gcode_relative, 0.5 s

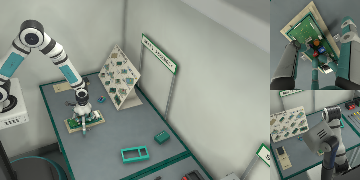R 463 -74 34, 0 3 -100, 100 2 0, 21, tips 0 -18 133, 102 -33 138, 11 15 132, -11 15 132, -106 -34 136. Base. Camera 182 -1125 1182, 40 66 -64, 88 -46 7

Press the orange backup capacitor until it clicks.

G91 G1 X-2.0 Y2.0 Z43.5 A-0.1 B0.0 C7.0 S21.7
M100 (index) 9.7 -3.6 -7.8
M100 (ring) 0.3 -1.1 0.1
M100 (little) -4.8 -2.0 -3.9
